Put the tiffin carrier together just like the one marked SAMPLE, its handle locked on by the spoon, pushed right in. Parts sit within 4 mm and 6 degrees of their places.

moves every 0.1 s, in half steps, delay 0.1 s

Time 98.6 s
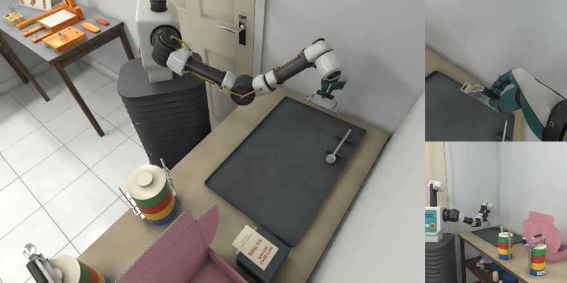C550 R598679453500600500566500575013t515532624i524560625m506560625r490541557l478542551e515666451

R501428420500530500500
R501430416500532500500
R499432415500532500500
R500432418500532500500
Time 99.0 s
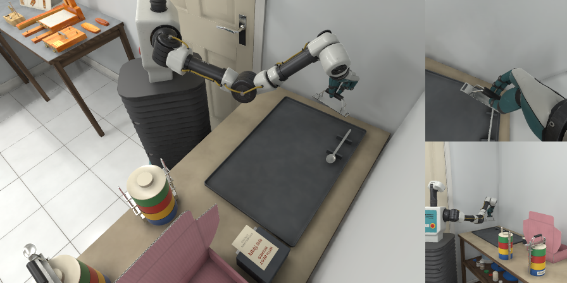C550 R599665436500600500581500559013t515532624i524560625m506560625r490543556l478542551e516657444

R500432418498532499500
R499434419498530499500
R499438426498528499500
R498450443498522499500
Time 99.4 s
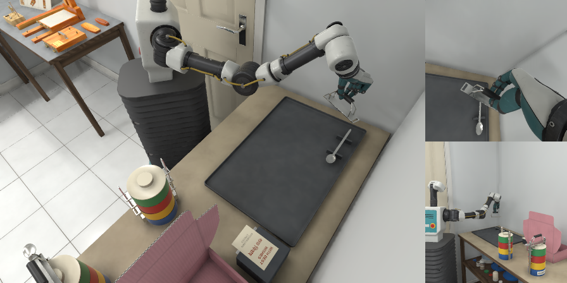C550 R599652418500600500592500539013t515532624i524560625m506560625r490543556l478542551e517644440

R497464462498516499500
R497480481
hold
hold
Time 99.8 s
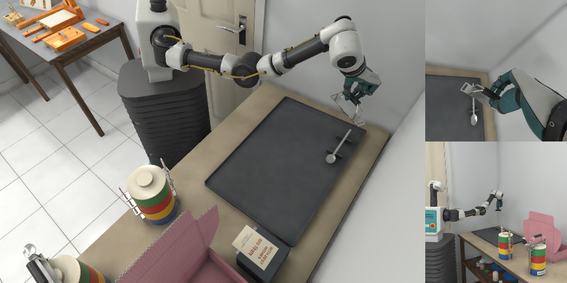C550 R599646411500600500595500530013t515532624i524560625m506560625r490543556l478542551e518634439

hold
R497496503500502500500
B500500499
B496503490
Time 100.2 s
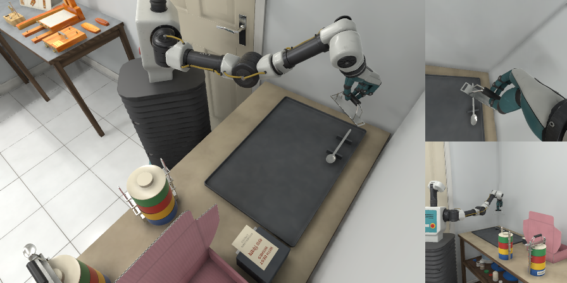C550 R600646411500600500595500530013t515532624i524560625m506560625r490543556l478542551e518634439

B490509474
B483515458
B479519445
B476521438
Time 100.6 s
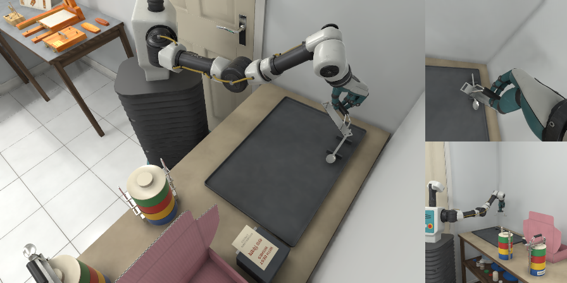C550 R584646398499600500598501521013t515532624i524560625m506560625r490543556l478542551e508634435

B476521439
B479519445
B483515456
B490509472
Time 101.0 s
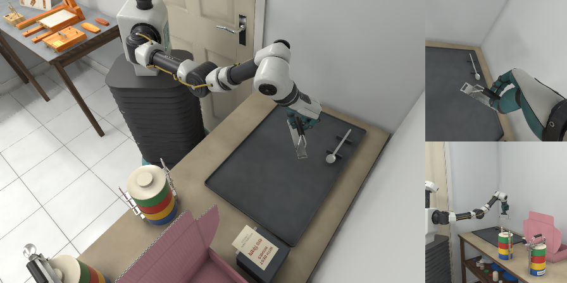C550 R549646381500600500600500503013t515532624i524560625m506560625r490543556l478542551e481634430

B495504486
B494502486
B487504472
B479508455
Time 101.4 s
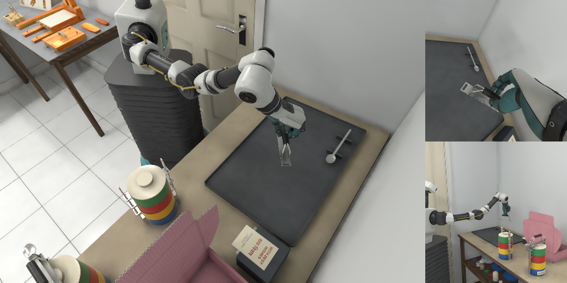C550 R539648374499600500600501497013t515532624i524560625m506560625r490543556l478542551e471634428

B473511444
B470513438
B471512440
B475511447
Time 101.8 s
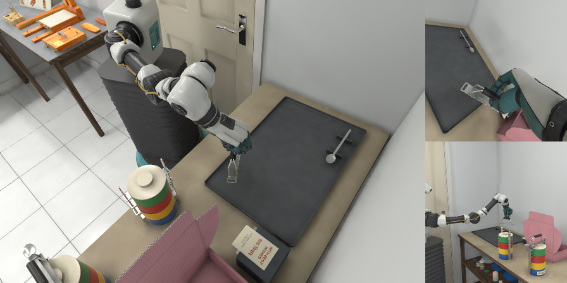C550 R497645362500600500598500480013t515532624i524560625m506560625r490543556l478542551e444635426

B481508458
B489504476
hold
hold
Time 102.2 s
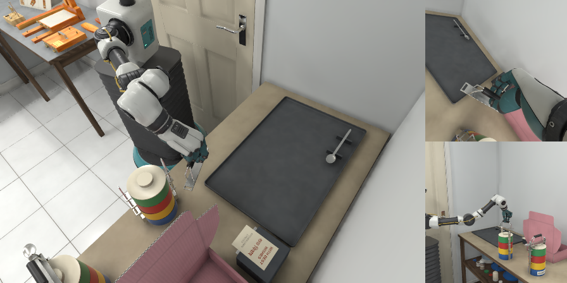C550 R473646358500600500595500470013t515532624i524560625m506560625r490543556l478542551e423634427

hold
hold
hold
hold
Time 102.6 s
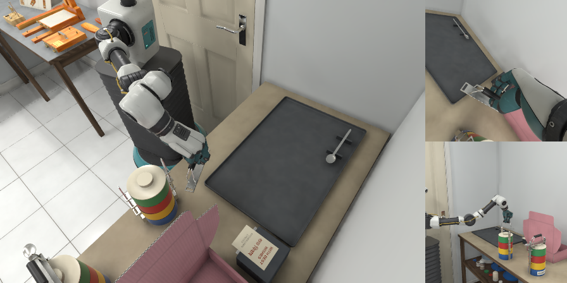C550 R474646357500600500596500470013t515532624i524560625m506560625r490543556l478542551e423634427

hold
hold
hold
hold
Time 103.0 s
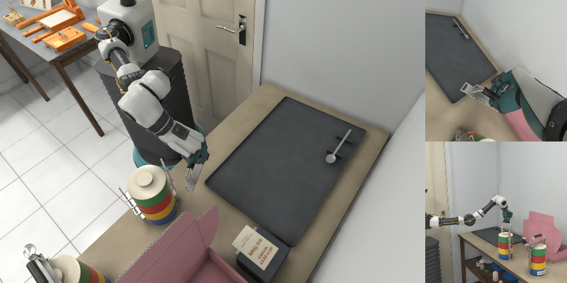C550 R474646357500600500595500470013t515532624i524560625m506560625r490543556l478542551e423634427

R482482501500506500500
R463468495500514500500
R444452489498524499500
R433444485498530499500
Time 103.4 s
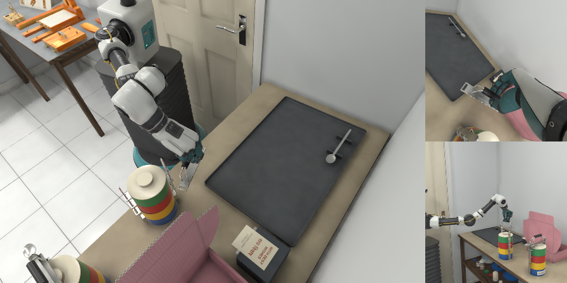C550 R469642356500600500593500464013t515532624i524560625m506560625r490543556l478542551e421634426

R423444483500532500500
R419450481500534500500
R421462482500534500500
R421472482499536502500
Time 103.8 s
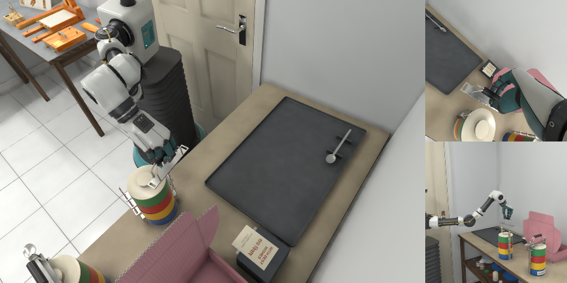C550 R454632352500600499582499443013t515532624i524560625m506560625r490543556l478542551e415633423

R425484483499534502500
R433492485500530500500
R446494488500524500500
R464494493500516500500
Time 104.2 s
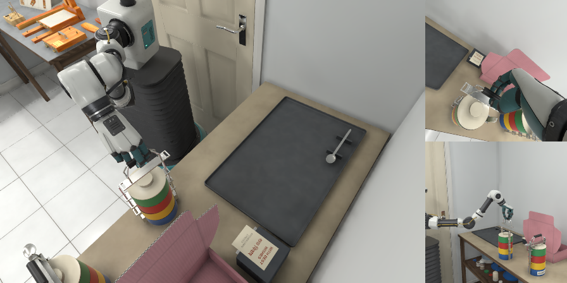C550 R439630347500600499567500426013t515532624i524560625m506560625r490543556l478542551e408636420

R482496501
hold
R498496504
hold
hold
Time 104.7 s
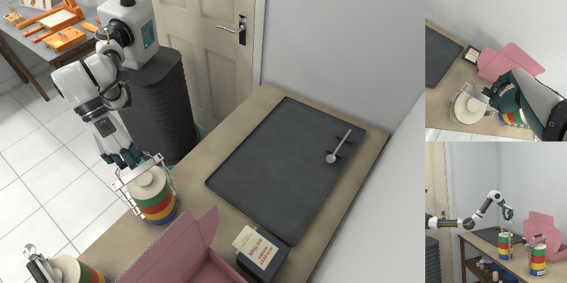C550 R435630346500600500563500422013t515532624i524560625m506560625r490543556l478542551e405637419

hold
R497506516501498503500
R496516524504496506500
R495524522
R495522511502498501500
